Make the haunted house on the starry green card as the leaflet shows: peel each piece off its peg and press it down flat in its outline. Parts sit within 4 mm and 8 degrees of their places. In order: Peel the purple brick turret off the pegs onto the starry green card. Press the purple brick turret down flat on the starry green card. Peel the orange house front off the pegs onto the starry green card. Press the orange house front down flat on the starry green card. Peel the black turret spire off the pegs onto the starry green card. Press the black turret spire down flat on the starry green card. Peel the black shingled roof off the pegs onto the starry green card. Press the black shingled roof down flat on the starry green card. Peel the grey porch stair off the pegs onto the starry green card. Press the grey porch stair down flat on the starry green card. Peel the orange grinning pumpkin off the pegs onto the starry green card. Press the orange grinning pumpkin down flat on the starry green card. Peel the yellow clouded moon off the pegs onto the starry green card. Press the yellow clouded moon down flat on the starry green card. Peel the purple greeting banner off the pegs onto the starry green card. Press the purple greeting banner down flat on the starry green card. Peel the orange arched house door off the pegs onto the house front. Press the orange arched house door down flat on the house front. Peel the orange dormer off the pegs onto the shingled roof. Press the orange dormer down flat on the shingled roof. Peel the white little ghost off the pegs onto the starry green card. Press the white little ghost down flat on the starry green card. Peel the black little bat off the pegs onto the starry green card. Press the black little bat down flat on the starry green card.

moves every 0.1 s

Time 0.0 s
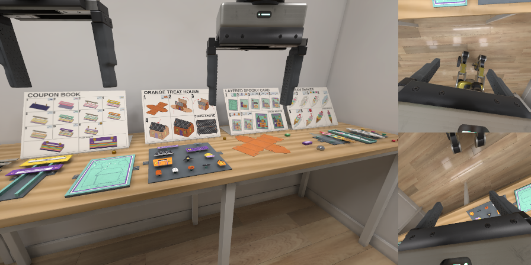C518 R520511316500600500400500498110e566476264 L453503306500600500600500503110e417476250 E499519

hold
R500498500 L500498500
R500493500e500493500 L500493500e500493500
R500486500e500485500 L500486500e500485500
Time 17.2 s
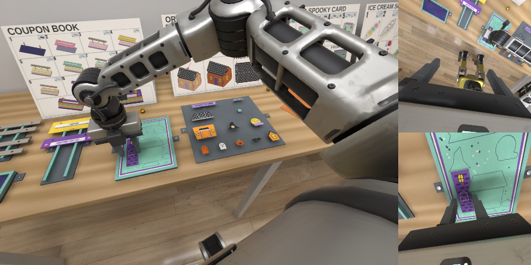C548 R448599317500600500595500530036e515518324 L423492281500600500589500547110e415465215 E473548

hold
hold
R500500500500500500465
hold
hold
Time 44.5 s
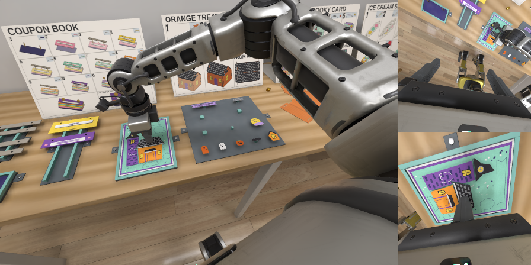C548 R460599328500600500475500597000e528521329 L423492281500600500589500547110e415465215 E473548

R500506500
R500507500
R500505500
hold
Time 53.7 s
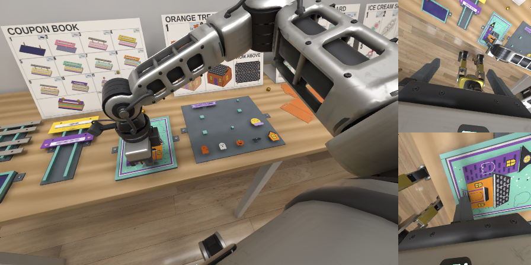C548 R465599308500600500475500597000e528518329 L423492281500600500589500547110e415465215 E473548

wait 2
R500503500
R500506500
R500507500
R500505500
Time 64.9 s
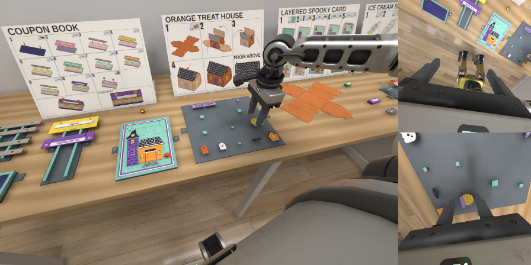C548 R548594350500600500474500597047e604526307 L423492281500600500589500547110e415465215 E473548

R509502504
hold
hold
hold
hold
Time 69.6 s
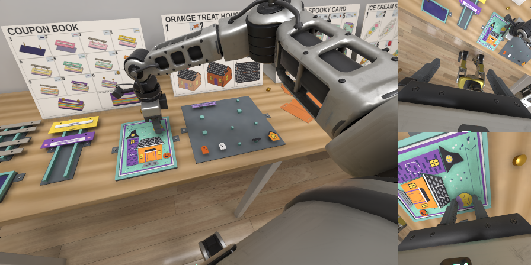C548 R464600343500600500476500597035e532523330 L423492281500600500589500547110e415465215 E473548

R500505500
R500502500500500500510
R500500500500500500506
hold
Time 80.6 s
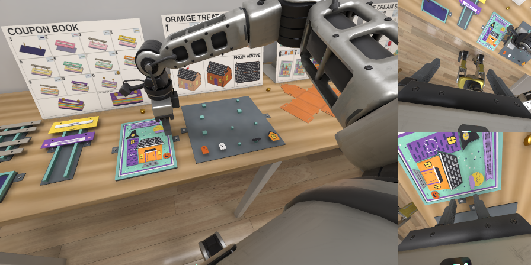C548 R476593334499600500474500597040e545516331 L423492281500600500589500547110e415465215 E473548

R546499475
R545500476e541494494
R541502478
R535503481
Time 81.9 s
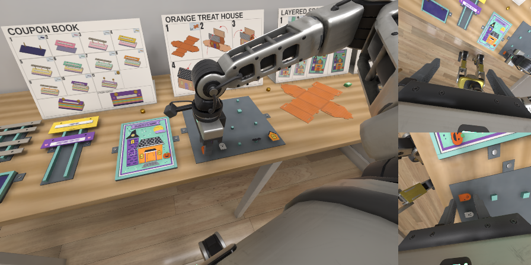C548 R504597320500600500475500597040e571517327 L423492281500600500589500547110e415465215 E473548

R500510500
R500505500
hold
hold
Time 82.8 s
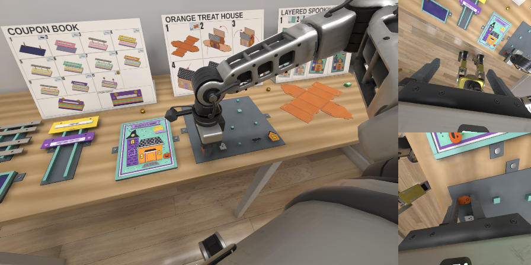C548 R504600320500600500475500597028e570518328 L423492281500600500589500547110e415465215 E473548

R500496500
R499492500
R493490499
R486489498e485490502
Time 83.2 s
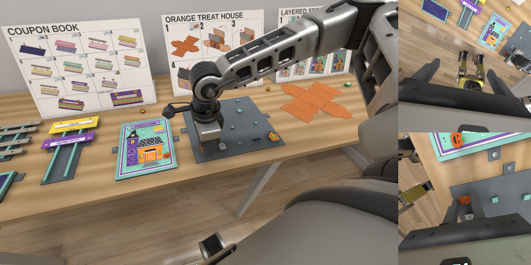C548 R502597319500600500475500597028e570517328 L423492281500600500589500547110e415465215 E473548

R475489497
R466490496
R460493494
R457496494
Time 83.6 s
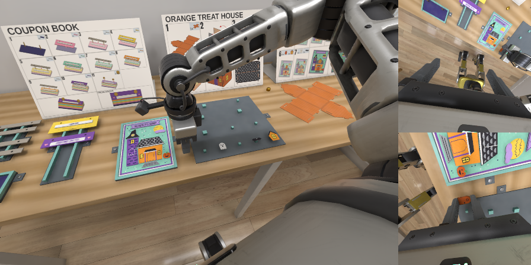C548 R487593317500600500475500597028e556513330 L423492281500600500589500547110e415465215 E473548

R456500494
R457502494
R461504495
R466505496
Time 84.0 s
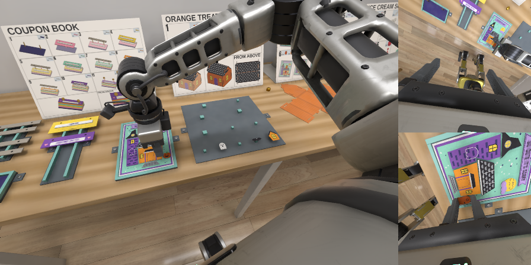C548 R469594315501600500475501597028e537515330 L423492281500600500589500547110e415465215 E473548

R475506496e475503496
R484505497
R493503499
hold
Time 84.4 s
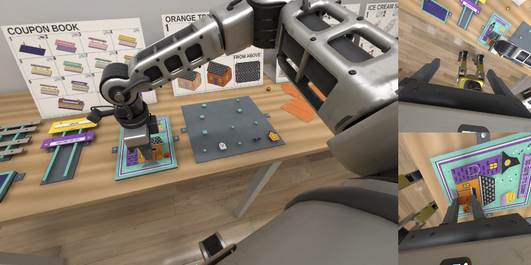C548 R463595314500600500475500597028e529516329 L423492281500600500589500547110e415465215 E473548

hold
R500500500
R500501500
R500506500
R501511501
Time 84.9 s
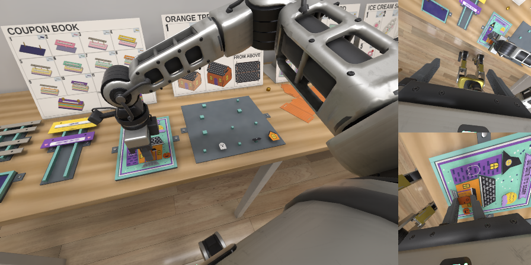C548 R463597314500600500475500597028e529517329 L423492281500600500589500547110e415465215 E473548

R500511501
R500509500
R500506500
R500503500500500500510
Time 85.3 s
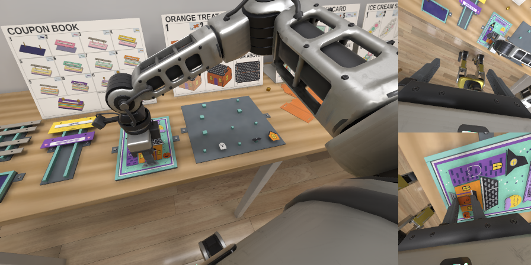C548 R463600314500600500475500597028e529519329 L423492281500600500589500547110e415465215 E473548

R500500500500500500506
hold
hold
hold
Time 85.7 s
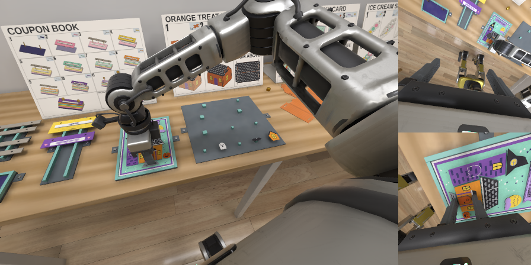C548 R463600314500600500475500597034e529519329 L423492281500600500589500547110e415465215 E473548

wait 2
R500497500
R500494500
R500494500
R500496500
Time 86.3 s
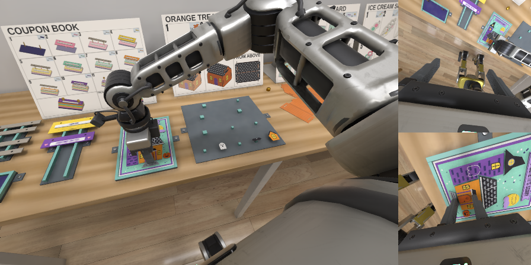C548 R463599314500600500475500597034e529518329 L423492281500600500589500547110e415465215 E473548

hold
hold
R499500500500500500466
hold
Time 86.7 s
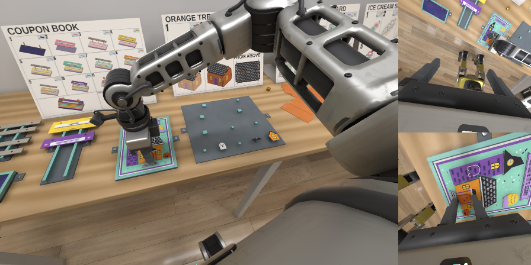C548 R463598314500600500475500597033e529518329 L423492281500600500589500547110e415465215 E473548

R500500499
hold
R500501500
R500503501
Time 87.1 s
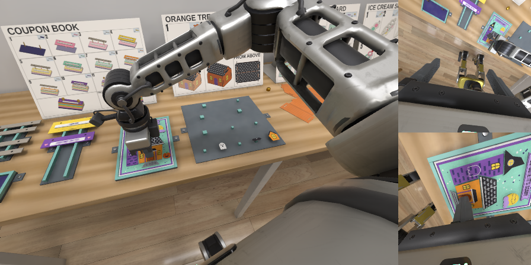C548 R463598314500600500475500597000e529518329 L423492281500600500589500547110e415465215 E473548

R500506500
R500507500
R500505500
R500504500
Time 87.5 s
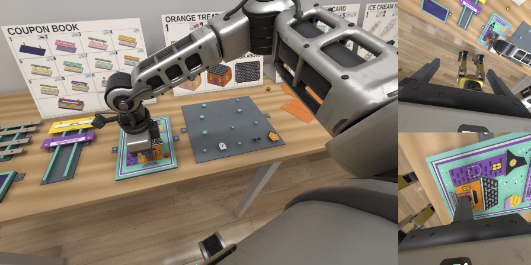C548 R463600314500600500475500597000e529519329 L423492281500600500589500547110e415465215 E473548

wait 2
R500499500
R502494501
R510490502
R520490504500500500540
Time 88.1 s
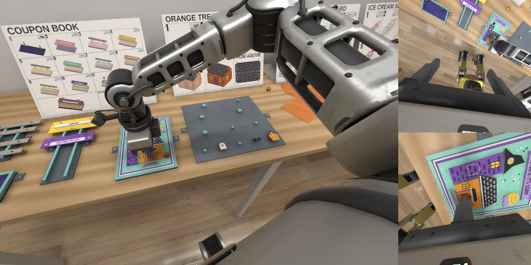C548 R465598314500600500475500597000e531518329 L423492281500600500589500547110e415465215 E473548

R532491507500500500540
R542491509500500500540
R549492510500500500527e551491501
R552494511e554492497
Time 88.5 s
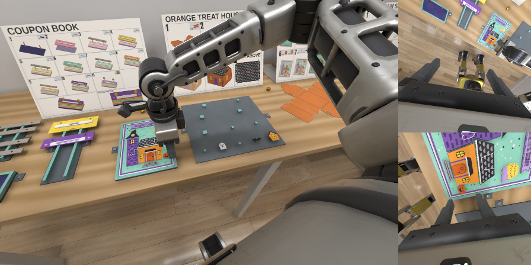C548 R482594318500600500475500597054e549514331 L423492281500600500589500546110e415465215 E473548

R553495511e555496493
R553496511
R553497511
R553498511
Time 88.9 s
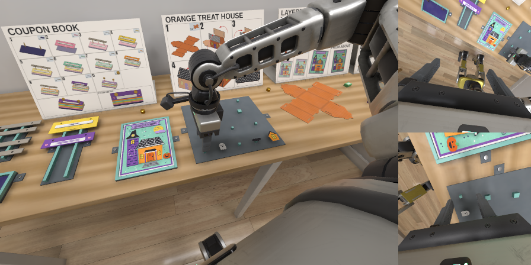C548 R505592323499600500475500597054e574515326 L423492281500600500589500547110e415465215 E473548

R553499511
R554500511
R553500511
R553500511
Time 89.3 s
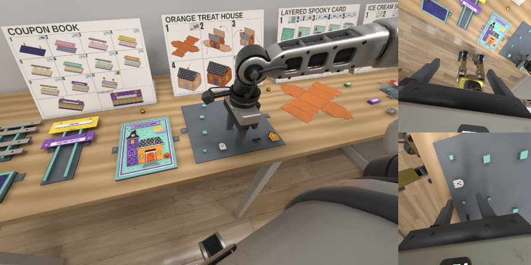C548 R528592328499600500475500597054e597522313 L423492281500600500589500547110e415465215 E473548

R554501511
R553502511
R549503510
R542504510
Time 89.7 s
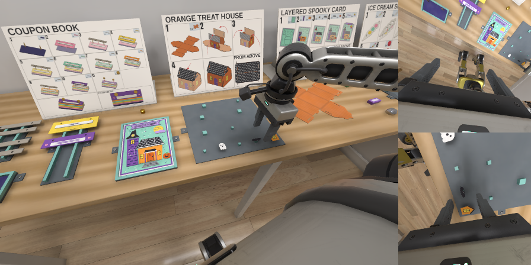C548 R550593332499600500475500597054e612532296 L423492281500600500589500547110e415465215 E473548

R531504508
R521504505
R511502502
hold
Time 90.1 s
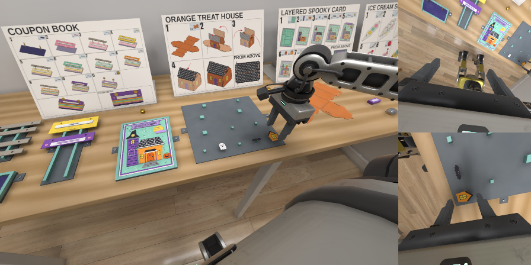C548 R560594334500600500475500597054e616535289 L423492281500600500589500547110e415465215 E473548

hold
hold
hold
R500507501
R500514501
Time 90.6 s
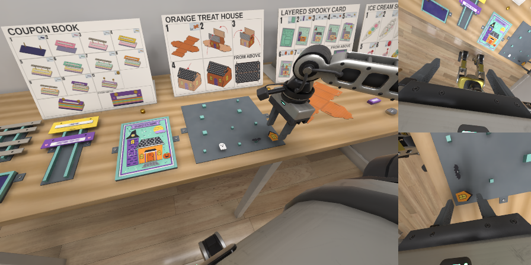C548 R560595335500600500475500597054e616535289 L423492281500600500589500547110e415465215 E473548

R500514500
R500509499
R500505500
hold
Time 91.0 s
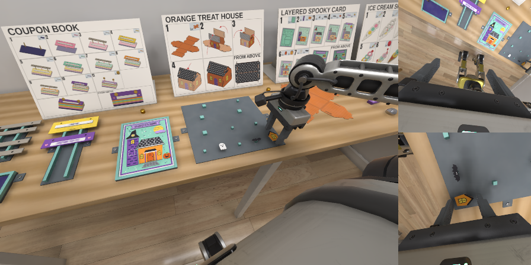C548 R560600335500600500475500597054e615535290 L423492281500600500589500547110e415465215 E473548

hold
R500500500500500500460
R500500500500500500460
R500500500500500500460
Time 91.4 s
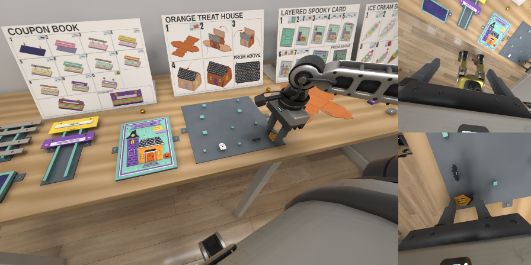C548 R560600335500600500475500597041e615535290 L423492281500600500589500547110e415465215 E473548

R500500500500500500490
R500499500500500500490
R500496500500500500490
R498493500
R490491499
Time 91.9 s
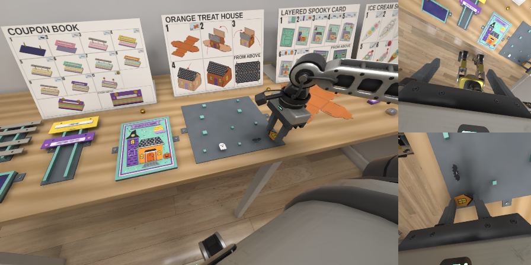C548 R560598335500600500475500597041e615534290 L423492281500600500589500547110e415465215 E473548

R479491499
R466492499
R456492499
R449493499
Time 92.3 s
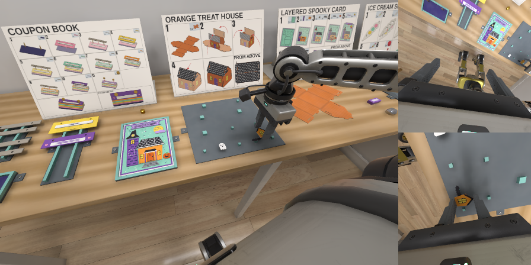C548 R546595334500600500475500597041e609529301 L423492281500600500589500547110e415465215 E473548

R445495498e464477542
R444497498e456476541
R445497499
R445498499
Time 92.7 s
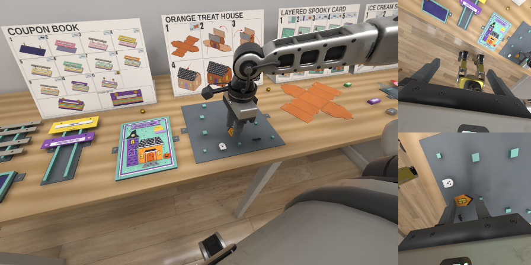C548 R525593333501600500475500597041e590520318 L423492281500600500589500547110e415465215 E473548

R444499498
R444499498
R445500499e446493518
R445501499e446493513
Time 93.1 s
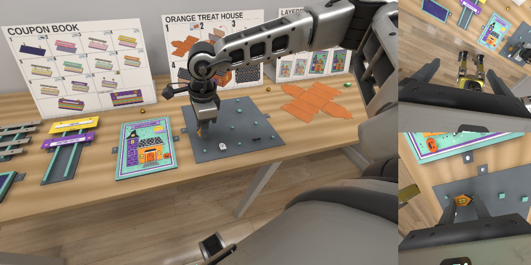C548 R498593332501600500475501597041e567516329 L423492281500600500589500547110e415465215 E473548

R445501499
R445502498
R446503498
R450504499
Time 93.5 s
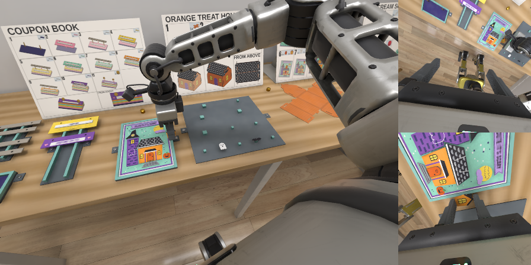C548 R474594331501600499475501597041e543517331 L423492281500600500589500547110e415465215 E473548

R457504499
R468504500
R480504500
R490502501
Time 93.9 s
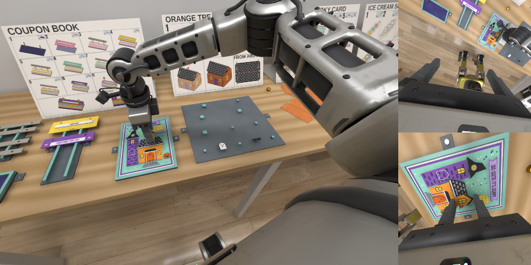C548 R460595331500600500475501597041e529520329 L423492281500600500589500547110e415465215 E473548

hold
hold
hold
hold
R500506500
